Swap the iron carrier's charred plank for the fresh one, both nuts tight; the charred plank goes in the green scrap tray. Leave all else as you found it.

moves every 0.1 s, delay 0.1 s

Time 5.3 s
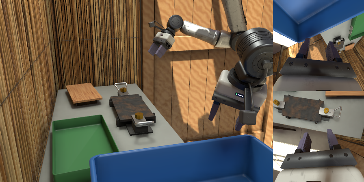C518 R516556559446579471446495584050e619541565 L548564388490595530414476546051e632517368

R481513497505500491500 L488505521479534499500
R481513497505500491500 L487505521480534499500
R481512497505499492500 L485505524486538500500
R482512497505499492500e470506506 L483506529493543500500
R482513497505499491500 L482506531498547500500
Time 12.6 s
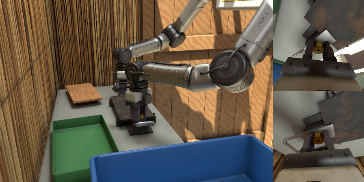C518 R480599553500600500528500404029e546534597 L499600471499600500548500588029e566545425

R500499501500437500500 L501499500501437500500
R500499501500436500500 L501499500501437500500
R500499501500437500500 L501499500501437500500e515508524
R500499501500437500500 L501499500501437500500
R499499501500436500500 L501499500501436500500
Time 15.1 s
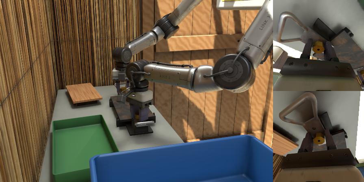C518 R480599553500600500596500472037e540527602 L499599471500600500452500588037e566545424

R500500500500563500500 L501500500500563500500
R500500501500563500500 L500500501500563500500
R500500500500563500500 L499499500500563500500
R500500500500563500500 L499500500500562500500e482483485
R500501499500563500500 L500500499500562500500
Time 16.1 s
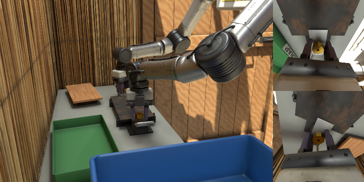C518 R479599553500600500418500443037e553544587 L499599471499600500598501482037e550530411

R500500500500563500500 L500500499500563500500
R500500500500563500500e511515471 L500500500500563500500
R500500499500562500500 L499500500500563500500
R500500500501562500500 L500499501500563500500
R500500499501561500463 L500500500500561500463e487483500
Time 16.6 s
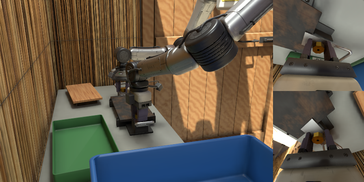C518 R480599553500600500413500549037e559552571 L499599471500600500527500404037e543522410

R500501499500545500500 L500500500500545500500
R500500500500524501500 L499500500500524500500
R500500501501508500500 L501500501500508500500
hold
R499500501500500500500
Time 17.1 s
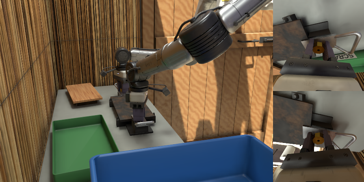C518 R480599553500600500442500582029e561554563 L499599471500600500484500401029e541518410

hold
L500500500500500500500
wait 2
R499500501500475500500e497496520 L500500500500475500500
R499500501500450500500 L500499500500450500500
R499500501500437500500 L500499500500437500500
R499500501500436500500 L500499500500437500500
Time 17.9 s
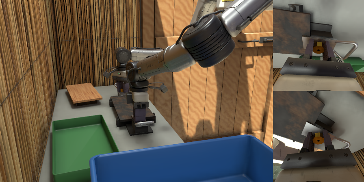C518 R480599553500600500408500539029e559551573 L499599471500600500538500408029e544522410

R499500501500435500500e489484536 L500499500500437500500
R499500501500436500500 L500499500500437500500
R499500501500436500500 L500499500500436500500
R499500501500436500500 L500499500500436500500e513514504
R499500501500436500500 L500499500501437500500
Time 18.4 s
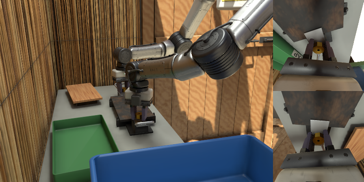C518 R480599553500600500425500434029e553543588 L499599471500600500600500495029e550530412

R499500501500436500500 L500499500501437500500
R499500501500436500500 L501499500501437500500
R499500501500436500500 L501499500501436500500
R499500501500436500500 L501499500501437500500
R499500501500435500500 L501499500501437500500
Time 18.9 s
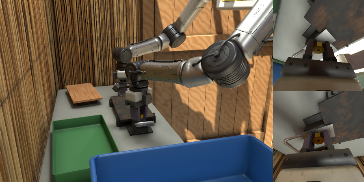C518 R480599553500600500527500404029e546534597 L499599471500600500548500588029e558538417

R499500501500436500500 L501499500501437500500e516513513
R499500501500436500500 L501499500501436500500
R499500501500436500500 L501499500501436500500
R499500501500436500500 L501499500501437500500
R499500501500436500500 L501499500501437500500
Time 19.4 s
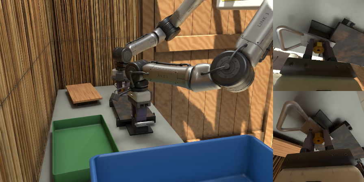C518 R480599553500600500599500483029e539526602 L499599471500600500442500581029e567545426

R499500501500436500500 L501499500501436500500e516511521
R499500501500436500500 L500499500501437500500
R499500501500436500500 L500499500501437500500
R499500501500436500500 L500499500500437500500
R499500501500439500500 L500499500500439500500e513505527
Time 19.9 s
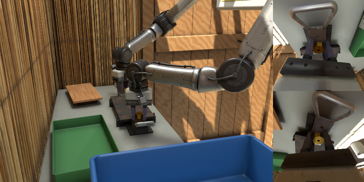C518 R480599553500600500558500581029e534520604 L499599471500600500401500483029e574550439

R499500501500455500500 L500499500500455500500
R499500501500474500510 L500499500500474500510
R499500501500489500508 L500499500500490500508
R499500501500497500500
R499500501500502500500 L500499500500503500500
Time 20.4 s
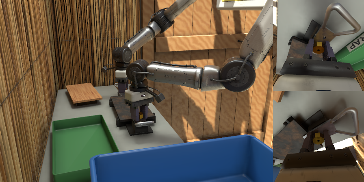C518 R479599553500600500518500598037e532518605 L499599471500600500418500442038e576550444

R501500500500508500500 L500500500500509500500
R501500500500528500500 L500500500500528500500
R501500500500549500500 L500500500500549501500e490497475
R500500500500560500500 L500500499500561501500
R500500499500563500500 L500501499500563500500
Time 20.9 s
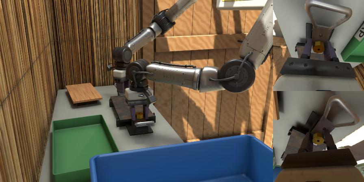C518 R480599553500600500570500571037e535520604 L499599471499600500400499499037e573549436

R500500500500563500500 L500500500500563499500
R500500500500563500500 L500500500500562500500e483490474
R500500500500563500500 L500500500500562500500
R500501499500563500500 L500500499500563500500
R500501500500562500500 L500500500500563500500
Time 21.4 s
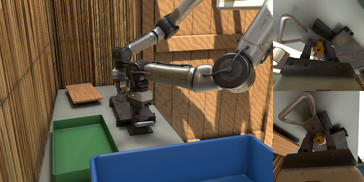C518 R480599553500600500595500468037e540527602 L499599471499600500456500590037e565544424

R500500501500563500500 L500500500500563500500
R500500500500563500500 L500500500500562500500
R500500500500563500500 L500499500500563500500
R500500500500562500500e511514490 L500499500500563500500e481483485
R500500500500563500500 L500500500500563500500
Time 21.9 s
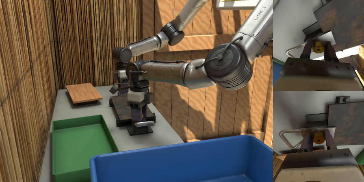C518 R480599553500600500512500401037e546535597 L499599471499600500562500578037e557537415

R500500500500563500500 L499500500500562500500
R500500500500563500500 L500500500500563500500
R501500500500563500500 L500500500500563500500
R500500500500563500500 L500500500499563500500
R500500499500562500500 L500500500499562500500
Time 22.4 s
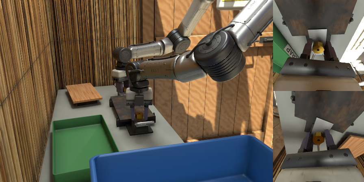C518 R480599553500600499415500447037e554544587 L499599471500600500598500478037e549529411

R500501499500562500500 L500500500500563500500
R500500500501563500500e511515471 L500499500500563500500
R500500500501563500500 L500499499500563500500
R499500500500562500500 L500500500500562500500
R500500499500559500463 L500500500500559500463e487484500
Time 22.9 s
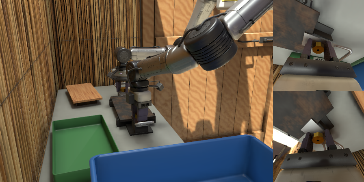C518 R480599553500600500415500553037e559552571 L499599471500600500523500403037e543521409

R500500499500541500500 L500500500500541500500
R500500500501520500500 L499499500500520500500
R500500501501506500500 L500500501500507500500
R500500501
hold
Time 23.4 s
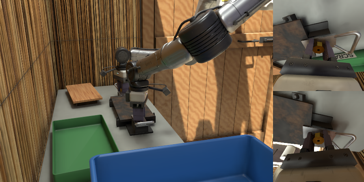C518 R480599553500600500442500581029e561554564 L499599471499600500483500401029e540518410

hold
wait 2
R499500501500475500500e497495519 L500500500500476500500
R499500501500450500500 L500500500500452500500
R499500501500437501500 L500500500500441500500
R499500501500437501500 L500500500501440500500
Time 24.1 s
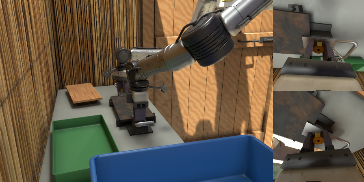C518 R480599553500600500408500539029e559551574 L499599471499600500535500406029e543521410

R499500501500436501500e488484536 L500500500501440500500
R499500501500436501500 L500500500501441500500
R499500501500436501500 L500500500501440500500
R499500501500436501500 L500500500501440500500
R499500501500436501500 L500500500501440500500e513513504
